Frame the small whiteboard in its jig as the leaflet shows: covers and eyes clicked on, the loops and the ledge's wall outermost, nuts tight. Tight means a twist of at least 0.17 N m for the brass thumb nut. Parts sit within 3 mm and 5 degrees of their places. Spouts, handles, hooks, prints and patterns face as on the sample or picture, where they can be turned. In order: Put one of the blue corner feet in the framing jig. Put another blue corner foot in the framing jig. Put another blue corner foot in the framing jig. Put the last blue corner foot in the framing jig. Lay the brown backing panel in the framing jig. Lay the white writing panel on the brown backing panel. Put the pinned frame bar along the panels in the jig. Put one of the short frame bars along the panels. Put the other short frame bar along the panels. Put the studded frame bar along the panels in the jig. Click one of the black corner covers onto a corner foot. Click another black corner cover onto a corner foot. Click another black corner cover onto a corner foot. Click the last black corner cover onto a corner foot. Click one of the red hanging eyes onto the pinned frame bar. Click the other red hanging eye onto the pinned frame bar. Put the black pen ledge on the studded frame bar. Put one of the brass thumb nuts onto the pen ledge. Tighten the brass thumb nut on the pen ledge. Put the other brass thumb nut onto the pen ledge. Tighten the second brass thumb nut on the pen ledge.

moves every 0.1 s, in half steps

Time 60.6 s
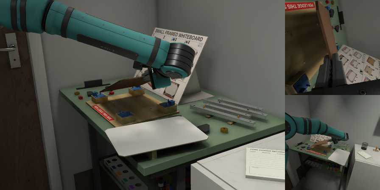C518 R498573530459540582483408536003

R497538503
hold
R497506501
hold
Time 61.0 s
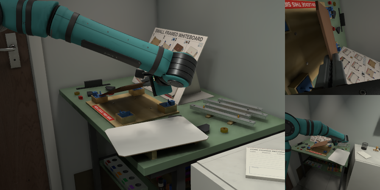C518 R498577531457538582481408533003

hold
R497496501501500503500
hold
hold
hold
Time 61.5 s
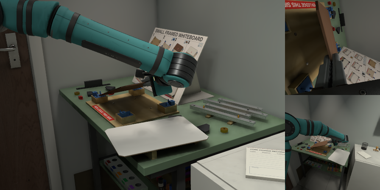C518 R498577531457538582482407533003

hold
hold
R497496501502500501500
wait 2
R497498501500500500540
R497498501500500500540
R497498501500500500540
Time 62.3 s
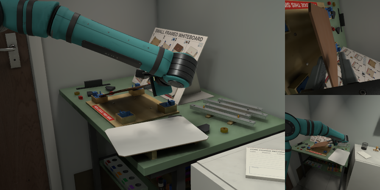C518 R498577531457538582483407533035

R497496501500500500540
R497496501500500500536
hold
R497498501
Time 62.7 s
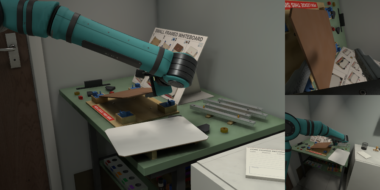C518 R498577531457538582483407533080

R494506504
R492518507496500498500
R489528512495500497500
R489536517494500495500
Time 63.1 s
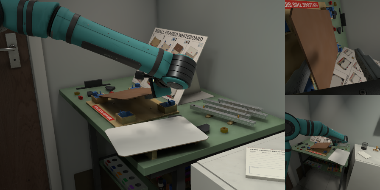C518 R497579532457539582482408534080

R488540519494500495500
R488540519493500496500
R489536517
R490530515495500497500
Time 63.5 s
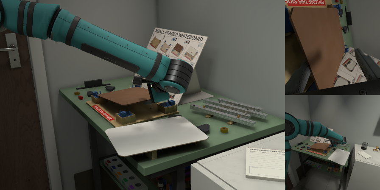C518 R496585534458542580481409537081

hold
hold
R496502503
hold
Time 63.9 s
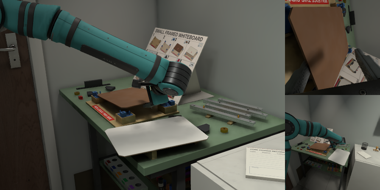C518 R496588535458543580480410538081

hold
hold
R498502499
R500506500
R500510500
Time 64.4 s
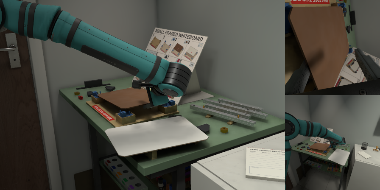C518 R496589535458544580480410539081

R500512500
R498514499
R498514499
R498514499
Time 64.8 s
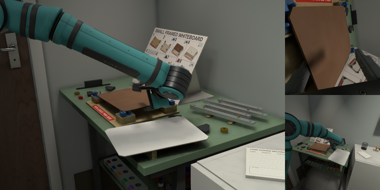C518 R496591535458543580480410538080

R498514499
R498514499
R497514501
R497510501
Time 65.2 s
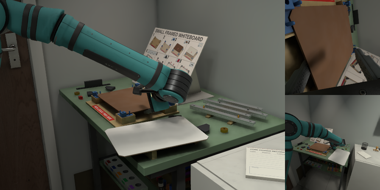C518 R496594535458544580480410539080

hold
hold
hold
hold
R508486480
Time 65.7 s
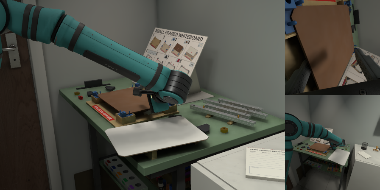C518 R496595535458544580480410539080

R519476460
R520474458
hold
hold
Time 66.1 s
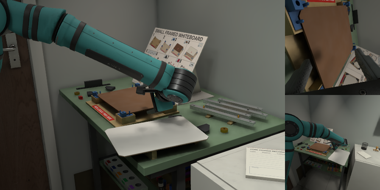C518 R499592530458544580480410539080

hold
hold
R503494490496504500460
R505490478491510500460
R504488462482518500460
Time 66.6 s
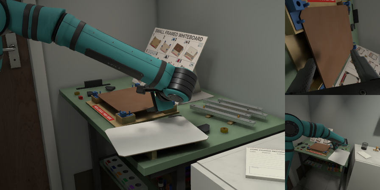C518 R499591529459545580481411540055

R498488448474526499464
R490490441470534498500
R483494436469540497500
R476496434470544497500
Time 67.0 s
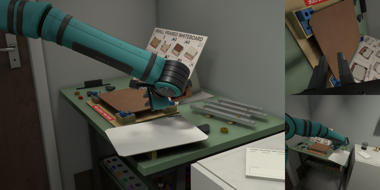C518 R499590520472556578488417555019

R469498436470546497500
R466502436472546498500
R463502438474548496500
R464504437478550495500
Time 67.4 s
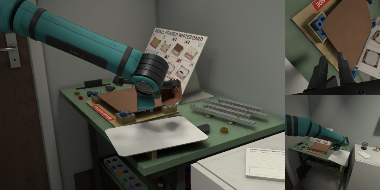C518 R495590512489566574500425566019

R462502439480550493500
R460504439483550493500
R459502439487552492500
R459502439490552492500
